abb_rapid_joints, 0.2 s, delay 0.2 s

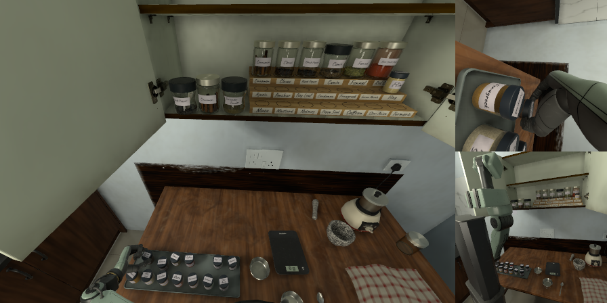R joints -93 26 44 -63 -70 38, 257 551 69, 67 -37 -64, 49 87 0, 24, tips 20 26 148, 21 85 150, 8 53 83, -13 49 74. Torso joints 771. Base. Head 24 38. Camera 109 35 1004, 72 32 -62, 40 -92 0
MoveAbsJ [-92.8,26.5,44.2,-63.3,-69.8,37.6], vmax, fine, tool0;
g_MoveTo 24.0;
Set_thumb [19.7,25.6,148.2];
Set_index [21.1,84.9,149.6];
Set_middle [8.4,52.5,83.4];
Set_ring [-13.5,48.8,74.3];
Set_torso [771.3];
Set_base [0.0,0.0,0.0];
Set_head [23.8,38.0];

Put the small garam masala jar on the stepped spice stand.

MoveAbsJ [-92.8,25.1,48.8,-62.2,-71.3,34.5], vmax, fine, tool0;
g_MoveTo 9.0;
Set_thumb [21.7,48.4,143.3];
Set_index [23.6,60.8,143.7];
Set_middle [8.4,52.3,77.0];
Set_ring [-13.5,49.8,70.3];
Set_base [0.1,0.0,0.0];
